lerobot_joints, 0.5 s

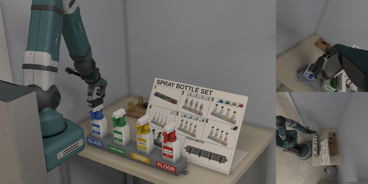R joints -17 17 140 -14 21, 467 151 210, -1 22 -98, 100 0 -1, 37, tips 16 13 124, 15 84 125, 6 45 63. Torso joints 744. Base. Camera -714 -945 889, 74 55 -38, 58 -81 -4
{"j1.pos": -16.8, "j2.pos": 16.7, "j3.pos": 139.7, "j4.pos": -14.4, "j5.pos": 20.9, "grip.pos": 38, "thumb_x.pos": 16.0, "thumb_y.pos": 12.5, "thumb_z.pos": 124.5, "index_x.pos": 15.5, "index_y.pos": 83.7, "index_z.pos": 125.5, "middle_x.pos": 6.1, "middle_y.pos": 44.7, "middle_z.pos": 63.3, "t1.pos": 743.5, "forward.pos": 0.0, "left.pos": 0.0, "turn_left.pos": 0.0}

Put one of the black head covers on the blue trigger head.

{"j1.pos": -17.3, "j2.pos": 19.1, "j3.pos": 139.5, "j4.pos": -16.7, "j5.pos": 20.8, "grip.pos": 22, "thumb_x.pos": 16.4, "thumb_y.pos": 31.0, "thumb_z.pos": 121.6, "index_x.pos": 16.0, "index_y.pos": 65.3, "index_z.pos": 123.4, "middle_x.pos": 6.1, "middle_y.pos": 44.2, "middle_z.pos": 64.0, "t1.pos": 743.5, "forward.pos": 0.0, "left.pos": 0.0, "turn_left.pos": 0.0}
